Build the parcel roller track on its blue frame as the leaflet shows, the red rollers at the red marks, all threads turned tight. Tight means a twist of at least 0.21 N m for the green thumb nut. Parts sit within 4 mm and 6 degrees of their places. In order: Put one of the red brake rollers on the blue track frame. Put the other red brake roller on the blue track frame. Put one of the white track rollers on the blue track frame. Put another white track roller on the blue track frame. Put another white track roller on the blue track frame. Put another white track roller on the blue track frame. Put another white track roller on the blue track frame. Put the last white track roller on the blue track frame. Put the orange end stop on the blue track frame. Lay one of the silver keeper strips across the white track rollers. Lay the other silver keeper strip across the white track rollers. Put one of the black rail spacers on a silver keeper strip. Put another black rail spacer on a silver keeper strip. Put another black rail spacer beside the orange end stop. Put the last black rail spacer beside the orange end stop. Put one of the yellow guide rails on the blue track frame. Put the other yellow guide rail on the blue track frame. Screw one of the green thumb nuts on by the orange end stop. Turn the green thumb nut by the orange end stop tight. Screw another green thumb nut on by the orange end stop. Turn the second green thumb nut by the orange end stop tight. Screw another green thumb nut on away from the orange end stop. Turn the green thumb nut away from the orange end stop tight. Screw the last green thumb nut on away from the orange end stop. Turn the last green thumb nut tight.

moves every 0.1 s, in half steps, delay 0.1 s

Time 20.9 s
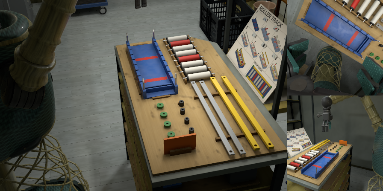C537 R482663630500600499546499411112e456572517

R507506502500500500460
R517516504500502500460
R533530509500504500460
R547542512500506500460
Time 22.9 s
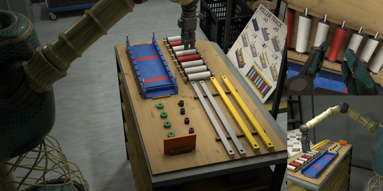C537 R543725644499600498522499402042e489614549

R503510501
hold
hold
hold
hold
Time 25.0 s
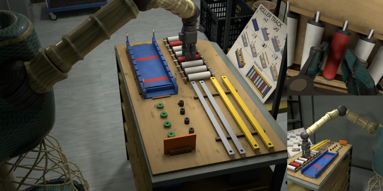C537 R543742643500600499521499402042e493623553

R498504501
hold
R500500500500500500460
R500498500500500500460
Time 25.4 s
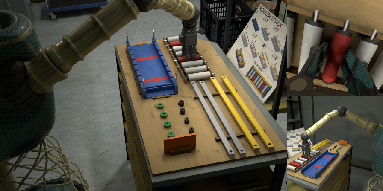C537 R543743643500600499521499402038e493624553

R500498500500500500461
hold
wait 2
R498490501
R498478501
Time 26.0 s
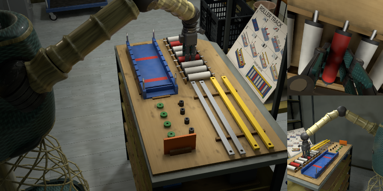C537 R543743643500600499521499402030e493624553

R497460499e498484488
R496450495
R486450486
R471458475
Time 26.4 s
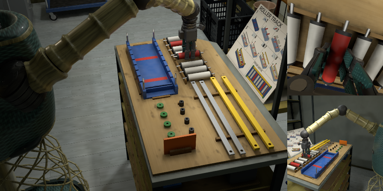C537 R543735643500600499521499402030e491618550

R451468457
R436476441e480440448
R427482432e478440442
R423488429e474442444
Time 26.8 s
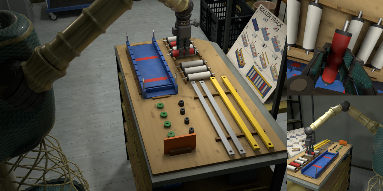C537 R532729632500600499521499402030e487605539

R423496429e472446449
R423500429e470450451
R423502429e470454456
R426504430e471460458
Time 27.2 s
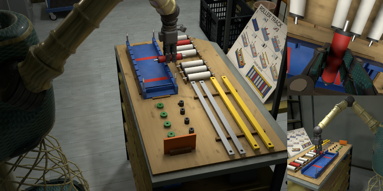C537 R515728617500600499521499402030e480593529

R435508437e476468466
R449512451e481476477
R466512468e489488489
R480512482
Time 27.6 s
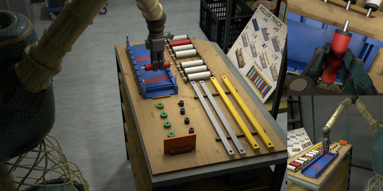C537 R502730605500600499521499402030e475588524

hold
R497502499
hold
R499498503
hold
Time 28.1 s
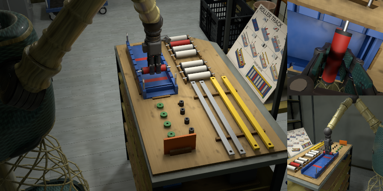C537 R501731604499600499521499402030e475588524

hold
R500506500
R501516502
R501526502
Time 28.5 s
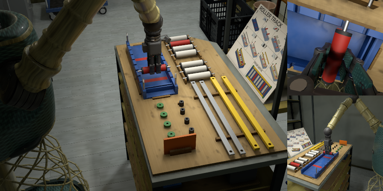C537 R501732604499600499521499402030e476588525

R499530503
R498524501
R500516500
R500508500
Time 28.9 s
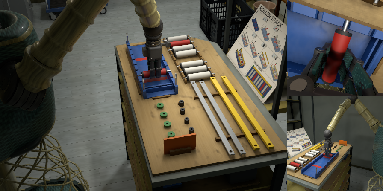C537 R501738604499600499521499402030e477590528

hold
hold
hold
R500500500500500500510
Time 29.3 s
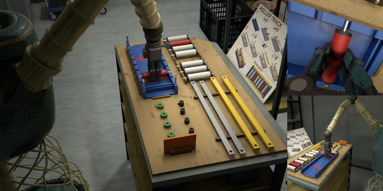C537 R501739604499600499521499402030e477591528

R500500500500500500507
hold
hold
R498494501
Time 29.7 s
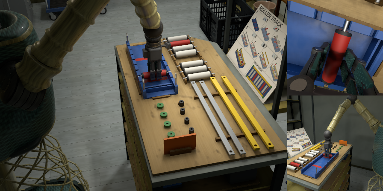C537 R501739604499600499521499402037e477591528

R498484501
R500466500e495490476
R500450500
R504446509
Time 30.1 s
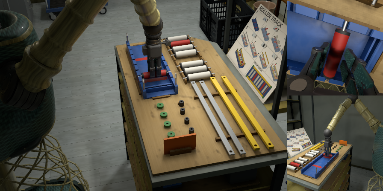C537 R501732604500600499521499402038e475588524

R511452528
R520464552500500500504
R532478578e515524539
R540488592
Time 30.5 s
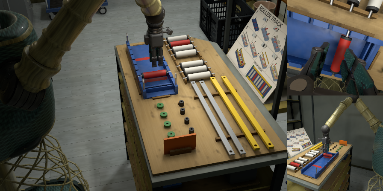C537 R505724614500600499521499402042e475589527

R542496597
R543502601500500500500
R542506602e523552575
R543510601e520556574
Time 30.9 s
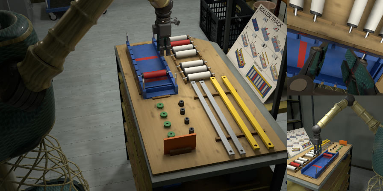C537 R515724636499600498521498402042e480599543

R543512601e515560578
R542514602e511566579
R542516602e509570580
R543520599e507576579
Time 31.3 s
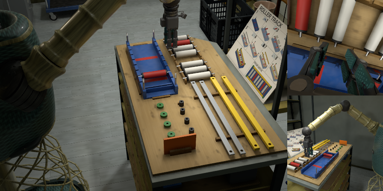C537 R524727658499600498521498402042e483614560

R543522599e503582580
R540522594e498584578
R534520581e496578568
R525518559
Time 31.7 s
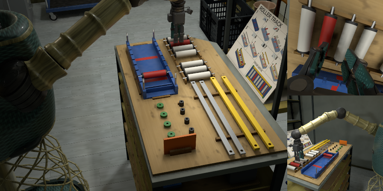C537 R532731678499600498521498402042e483632577

R516514537
R509510518
R503504507
hold
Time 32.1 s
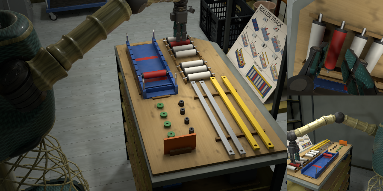C537 R535733683499600499521499402042e483638582

hold
R500508500
R501520502
R501534502
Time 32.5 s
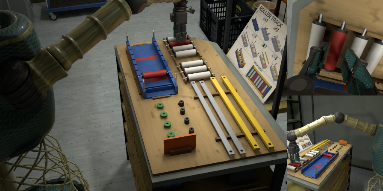C537 R535734683500600499521499402041e483638582

R500544500
R500538500
R500524500
R500512500
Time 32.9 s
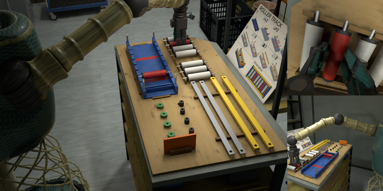C537 R535743683499600499521499402042e483643584

R499504498
hold
R498498501
R498500501500500500460
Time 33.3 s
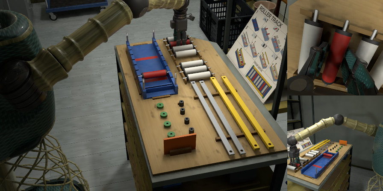C537 R535743683500600499521499402042e483643584

R500500500500500500460
R500500500500500500460
hold
hold
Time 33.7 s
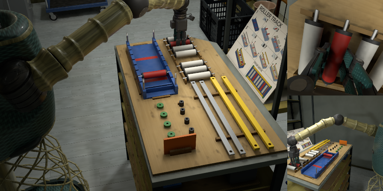C537 R535744683500600499521499402030e483643584

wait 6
R500490500
R500480500
R500462500
R497452497
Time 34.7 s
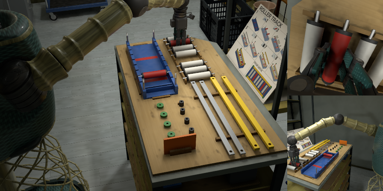C537 R535740683500600499521499402030e483641583

R486450491e497462482
R471460481
R454468469
R434474457
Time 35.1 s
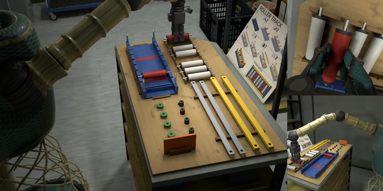C537 R529731679500600499521499402030e481630578

R422480449e484420453
R416486444e482424453
R418492444e480430459
R417496442e479434461
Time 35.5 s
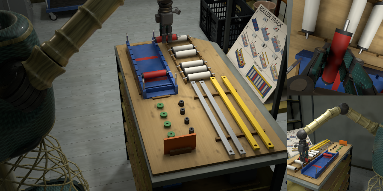C537 R512728668500600499521499402030e477613568

R418502444e477444464
R422504447e475450469
R431508454e478460476
R445508463e483472485
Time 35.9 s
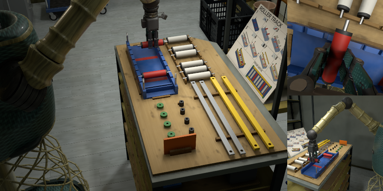C537 R496729656500600499521499402030e472601562

R463510478e491486493
R479510489
hold
R497502499
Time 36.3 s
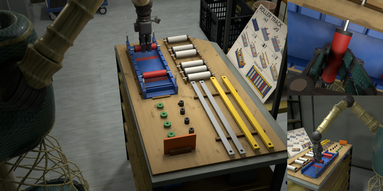C537 R490731653500600499521499402030e470599561

hold
hold
R500506500
R500516500
R499526498
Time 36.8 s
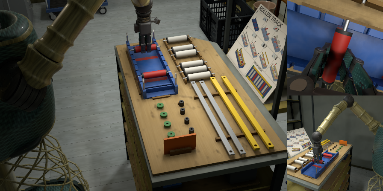C537 R490733653499600499521499402030e470600561

R499532498
R500528500
R501518502
R500506500
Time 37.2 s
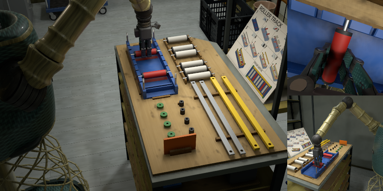C537 R490739653499600499521499402030e471602564

hold
hold
R500500500
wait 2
R500500500500500500510
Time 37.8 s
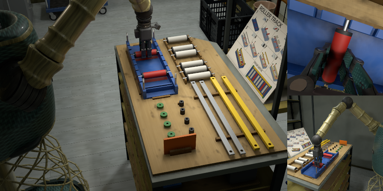C537 R490739653499600499521499402030e471603564

R500500500500500500507
hold
hold
R498494501
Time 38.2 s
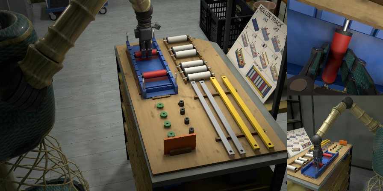C537 R490739653499600499521499402037e471603564

R498484501
R500468500
R500452500e496480478
R507448506e498484479
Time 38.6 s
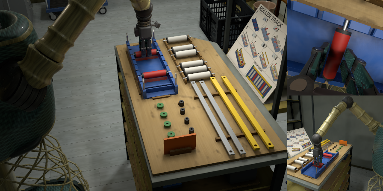C537 R490734653500600499521499402037e470600561

R517458517e502496493
R533472536500500500504e509516512
R552484557e517536528
R565496569e521554543
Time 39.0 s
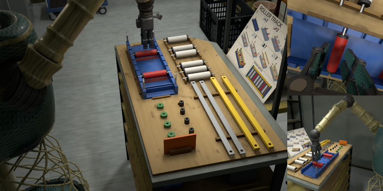C537 R496726658500600499521499402041e472603563

R574504574e522566552
R577508577e522576556
R576512580e517582560
R575518578e514590563
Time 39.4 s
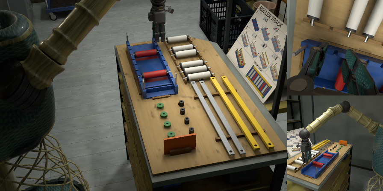C537 R509726672499600498521499402041e476614571

R573520579e509600567
R569522574e502602566
R559522563e497598559
R544518547e494582545
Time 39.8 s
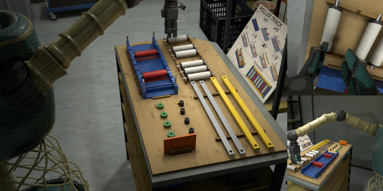C537 R527731691499600498521499402041e478641589

R529514530
R515508516
hold
hold
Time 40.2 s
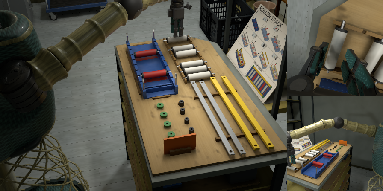C537 R532734696499600499521499402041e477649593

hold
R502508499
R503520501
R501534502
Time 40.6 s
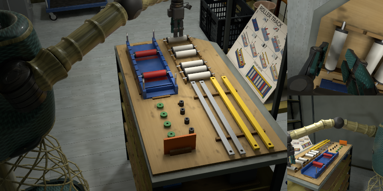C537 R532735696500600499521499402041e477651594

R500542500
R497538499
R498524501
R500510500
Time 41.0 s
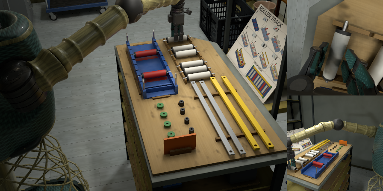C537 R532743696500600499521499402042e477654594

hold
R500500500
R500500500499500498460
R500500500499500498460
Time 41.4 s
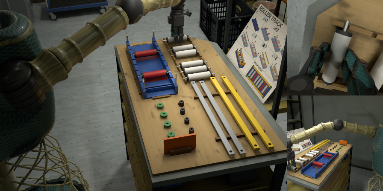C537 R532743697500600499521499402041e477654595

R498498501500500500464
hold
hold
hold
R500490500
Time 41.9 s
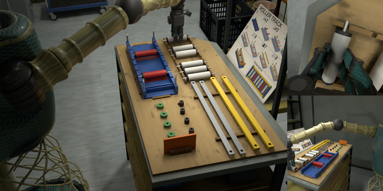C537 R532743697500600499521499402030e477654595

R500480500
R499464498
R497456497
R490456485
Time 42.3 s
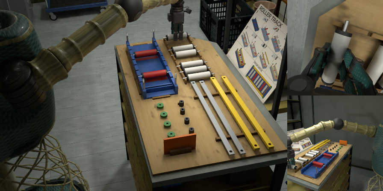C537 R532737696500600499521499402030e477650594

R478464472e510438464
R461468455
R445474440
R429480438
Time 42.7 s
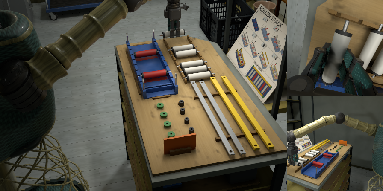C537 R524731687501600499521499402030e478632584

R420486443
R412492455e482430464
R407496465e479442474
R404500479e471454492
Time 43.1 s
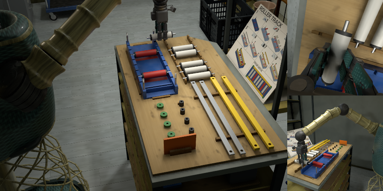C537 R506729677501600499521499402030e474615575

R407502491e467462502
R417508502
R434510506499502503500
R457510506
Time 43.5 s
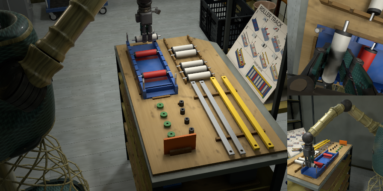C537 R490730676501600499521499402030e468609576

R476508505
R489504504
hold
hold
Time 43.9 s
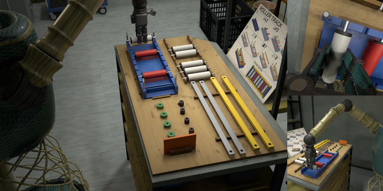C537 R485731677500600499520499402030e465609578

hold
R502506499
R502516499501498497500
R501526502
R500530500
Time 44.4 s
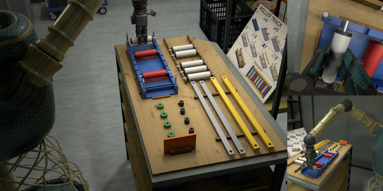C537 R485734677500600499521499402030e465610579

R500528500
R501520497
hold
hold
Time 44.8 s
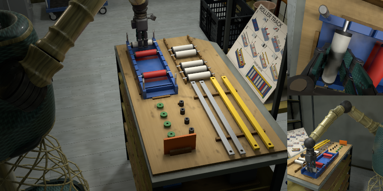C537 R486739677500600499521499402030e466612581

R498500501
hold
hold
hold
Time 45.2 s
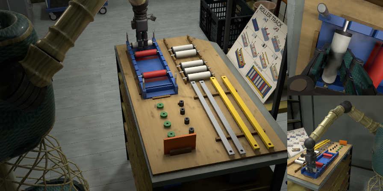C537 R485739677500600499521499402030e466612581

R500500500500500500510
R500500500500500500507
hold
hold
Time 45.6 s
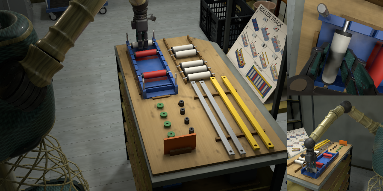C537 R486739677500600499521499402037e466612581

R498494501e505500496
R498484501
R500468500
R500450500
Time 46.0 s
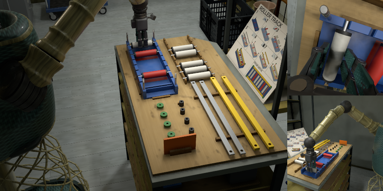C537 R485736677500600499521499402037e466611580

R504436499
R509432496
R526438496500500500504e508484476
R551452493
